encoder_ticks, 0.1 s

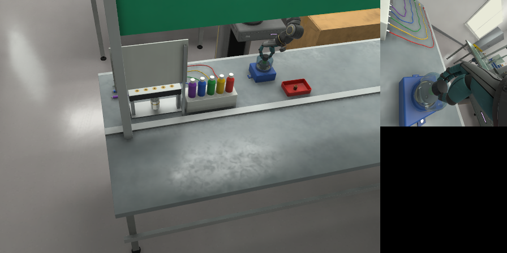R joints -20 39 -21 85 -12 86 140, 456 -47 123, 0 -1 -100, -73 -68 1, 19, tips 1 24 102, 22 54 105, 6 57 105. Torso joints 487. Base. Camera 1865 -761 1249, -66 16 -74, 19 98 3
1824,2491,1806,3013,1916,3031,3642,19,1,24,102,22,54,105,6,57,105,487,0,0,2048

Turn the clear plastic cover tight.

1839,2514,1800,2973,1960,3073,3689,3,25,55,88,17,36,98,5,39,97,487,0,0,2048
